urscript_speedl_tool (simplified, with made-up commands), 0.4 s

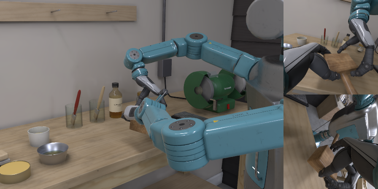R 27 350 1126, -19 94 -29, 91 6 -41, 87, tips 15 -4 124, 21 98 125, 4 97 126. L 1 364 1078, 31 58 75, 90 7 -43, 68, tips 13 -5 124, 21 -88 125, 4 -89 125. Camera 1373, 0 24 97, 100 0 0

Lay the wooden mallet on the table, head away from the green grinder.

right: speedl(in_tool([0.008, -0.002, -0.102, 0.00, 0.00, 0.00]), a=5)
right: rq_move(1)
right: set_thumb([0.000, -0.013, -0.003])
right: set_index([0.000, 0.015, 0.000])
right: set_middle([0.000, 0.014, -0.002])
left: speedl(in_tool([-0.004, -0.008, -0.003, 0.07, 0.01, -0.05]), a=5)
left: rq_move(114)
left: set_thumb([0.002, -0.002, -0.002])
left: set_index([0.000, 0.000, 0.000])
left: set_middle([-0.001, 0.002, -0.001])
